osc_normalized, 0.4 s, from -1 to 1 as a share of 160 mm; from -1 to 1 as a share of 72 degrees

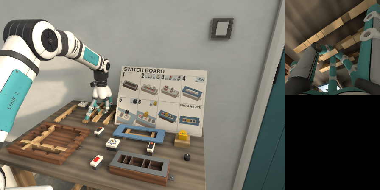R 685 -153 35, 2 9 -100, -26 -96 -9, 14, tips 0 -15 146, 104 -34 137, 8 13 146, -8 13 146, -105 -34 136. Base. Camera -176 -328 497, 91 -5 -40, -6 -100 -2

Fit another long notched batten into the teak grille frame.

[-0.275, 0.202, 0.302, -0.016, -0.017, 0.234, 1.00, 0.000, 0.000, 0.000, -0.007, 0.003, 0.006, -0.001, -0.007, 0.003, -0.007, -0.004, 0.004, 0.047, 0.015, 0.028, 0.000, 0.000, 0.000]
